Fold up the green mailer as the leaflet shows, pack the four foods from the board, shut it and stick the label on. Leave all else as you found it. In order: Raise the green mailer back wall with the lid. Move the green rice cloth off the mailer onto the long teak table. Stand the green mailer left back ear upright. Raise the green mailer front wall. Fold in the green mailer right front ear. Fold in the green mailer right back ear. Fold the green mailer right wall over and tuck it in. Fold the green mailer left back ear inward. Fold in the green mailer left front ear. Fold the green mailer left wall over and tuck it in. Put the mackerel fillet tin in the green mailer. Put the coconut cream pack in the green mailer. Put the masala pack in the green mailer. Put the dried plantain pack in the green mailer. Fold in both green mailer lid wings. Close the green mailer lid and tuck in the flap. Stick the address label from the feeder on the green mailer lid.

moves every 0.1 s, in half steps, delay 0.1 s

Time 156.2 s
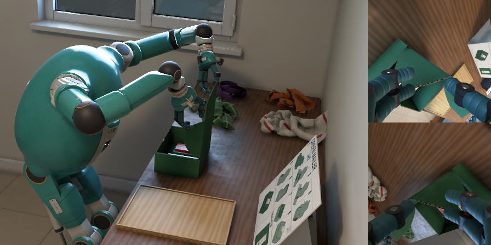C523 R525670653537583542425554462036t500473645i512527647m488525646e448641581 L543670735517582445553446435036t500527645i512474647m488475646e503650828

R511510479526524531500 L519512515490478538500
R510514485525524532500m500501500 L515516510491476540500
R509518487525522532500 L513516509491476540500
R509518489523522531500e506506502 L512518508492476538500
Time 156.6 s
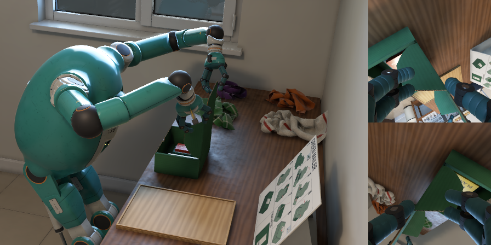C523 R527672648527580554409539487036t500473645i512527647m488525646e448644580 L547672738502580440578461451036t500527645i512474647m488474646e503652828

R508518491523524531500 L510520506492476538500
R506518490523524531500 L510520506491478540500
R505524489523522531500 L510522506491478540500
R504528493521520530500 L507528504492478535500e499510502
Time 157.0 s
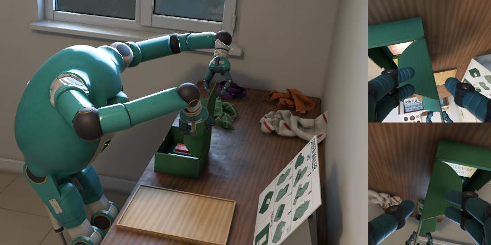C523 R528676646518575564402516509037t500473645i512527647m488526646e449646580 L549676740490575434593484468036t500527645i512474647m488474646e504655827

R502550508513514520500 L498550492496486521500
R499568521506506509500 L490568482497494508500
R498550518 L491550485498498503500
R498518506
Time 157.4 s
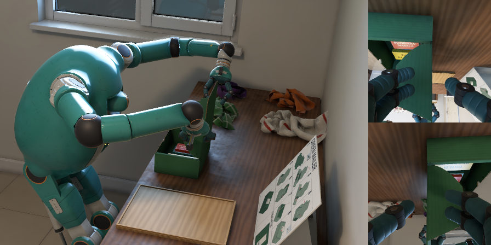C523 R529687647514570570402499520037t500473645i512527647m488526646e450651580 L549687738485570430598500479036t500527645i512474647m488474646e503659828

hold
L499502502
R501500503t500496500i500503500m500504500 L498502496t500504500i500496500m500496500
R501502524501502503500 L491502477502500504500
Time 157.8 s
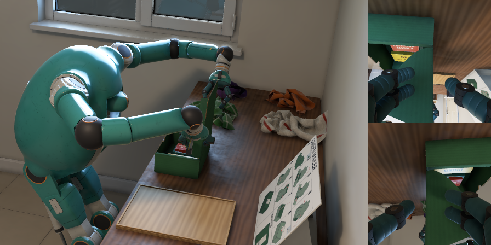C523 R528689648514570570402499520037t500473645i512527647m488526646e450652580 L548689738485570430598501479036t500527645i512474647m488474646e503660828

R502504546501502506500 L485502457503502507500
R505504555501500506500 L482502446
R507502556 L483502444
R511500557 L488500445
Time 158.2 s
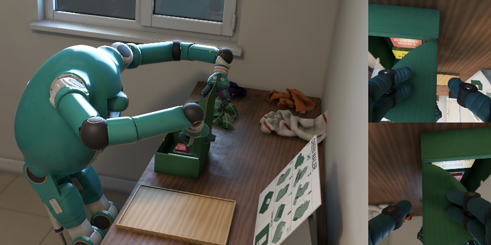C523 R529689656512570571402496521044t500469645i512529647m488530646e455653582 L545689730482570431598504478044t500531645i512470647m488471646e507662824

R515500550 L493500448
R511500531m500501501 L497498467
Lm500499501
hold
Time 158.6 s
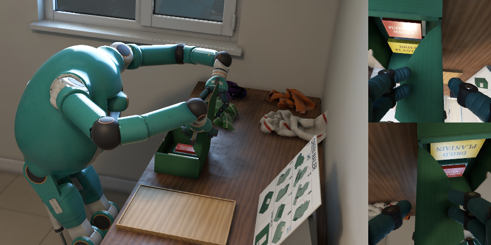C523 R531690666512570571402496521044t500469645i512530647m488530646e461654585 L544689720482570431598504478044t500531645i512470647m488470646e511663819

L500500500
Rm500499500 Lm500501500
R502500501t500505500i500494500 L499502497t500496500i500505500m500501500
R506502509 L502502489
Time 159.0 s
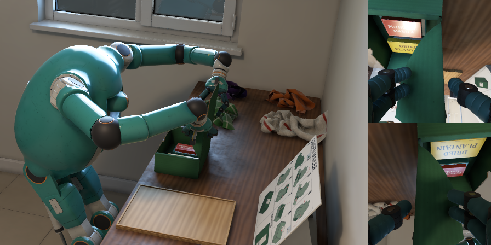C523 R531690667512570571402496521044t500469645i512529647m488531647e461654586 L544689720482570431598503478045t500531645i512470647m488469647e511663819

R511504516t500505500i500494500 L503504481t500495500i500505500
R511504519t500505500i500494500 L504504479t500496500i500505500
R511504519t500505500i500494500 L504504479t500496500i500505500
R511504519t500505500i500494500 L502504478t500496500i500505500
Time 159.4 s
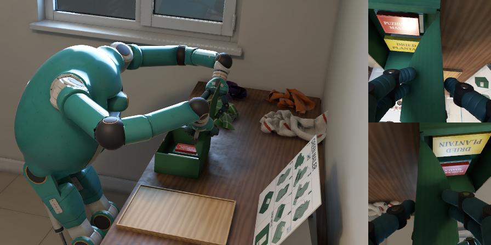C523 R533690670512570571402496521034t500475645i512522647m488531647e463655587 L544690716482570431598504478036t500526645i512476647m488469647e513664816

R511504516t500505500i500494500 L501504479t500496500i500505500
Rt500505500i500499500 Lt500496501i500505500
R502500504t500501500i500498500m500498500 L502500497t500496501i500499500
Rt500509496i500492497m500491498 Lt500495500i500499500
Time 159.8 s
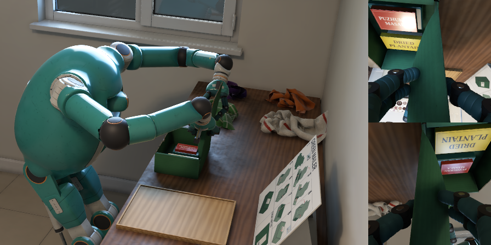C523 R535691672512570570402496521027t500480646i512518647m488530647e466656589 L544690713482570431598504478029t500521646i512481647m488469647e514665814

Rt500518492i500484494m500484496 Lt500494500
Rt500522489i500481491m500482494 Lt500494498i500506499m500505499
Rt500515494i500485494m500490497 Lt500487494i500515495m500514496
Rt500512495i500484494m500492498 Lt500480490i500521492m500522494
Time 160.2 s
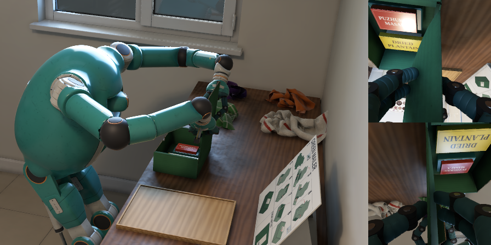C523 R535691673512570570402496521005t500491641i512511644m488515643e466656589 L544690712482570431598503479024t500516645i512480647m488470647e515665813

Rt500512495i500483493m500494499 Lt500481490i500519492
Rt500513495i500481493m500491498 Lt500483492i500516494m500513497
Rt500514494m500490497 Lt500485493i500516494
Rt500515493i500481492
Rt500513494i500482492m500492497 Lt500490496i500512496m500504499
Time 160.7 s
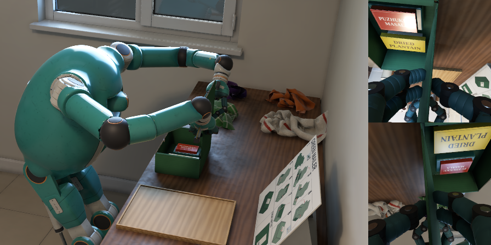C523 R535691673512570571402496521003t500492643i512510646m488514644e466656589 L545691712482570431598504479003t500508642i512489645m488486644e515665813

Rt500509496i500485494m500495498 Lt500491496i500511496
Lt500488495i500513495m500506498
R501500498t500509496m500494498 Lt500490496i500511496m500504499
Rt500510496 Lt500489495i500512495m500506498
Rt500513495i500483493m500492497 Lt500487495i500514495m500507498
Rt500510496i500485494m500493498 Lt500485493i500516494m500509497
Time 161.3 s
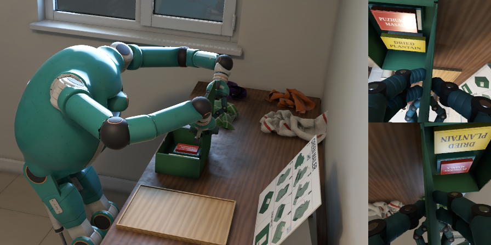C523 R535691673512570570402496521004t500491644i512510647m488514644e466656589 L545691713482570431598504479003t500508644i512489646m488486644e514665813

Rm500493497 Lt500489495i500513495m500506497
Lt500489495m500507497
Rt500505498i500493497m500497498 Lt500494498i500506498m500503499
Rt500499500i500501500m500501500 Lt500500499i500499500m500500501
Rt500498500i500502500m500502500 Lt500501500i500498500m500498500
Rt500497500i500503500m500503500 L498498499499500502500t500503500i500497500m500497500
Rt500497500i500503500m500504500 Lt500503500i500497500m500496500
Rt500489500i500512499m500510501 L500500500t500512500i500490500m500490501
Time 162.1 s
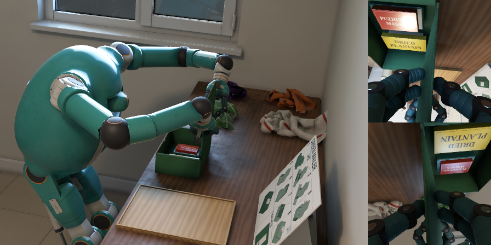C523 R535691673512570570402496521011t500488644i512513647m488517644e466656589 L544690713482570430598504479010t500512645i512486647m488482645e514665814

Rt500478501i500522499m500522502 Lt500516500i500487500m500486501
Rt500471500i500523499m500529501 Lt500516500i500491500m500485501
Rt500483501i500514500m500527500 Lt500507500m500488501
Rt500494500i500505500m500519498 Lt500501500m500492500
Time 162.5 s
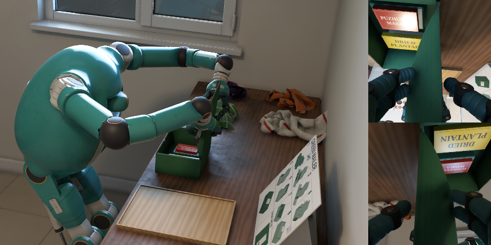C523 R535691673512570571402496521056t500464645i512534646m488541646e466656589 L544690713482569430598504479039t500528645i512475647m488468646e514665814

Lt500498500m500496500
Rm500496500
Rm500487501 Lm500504500
Rm500484502 Lm500506500
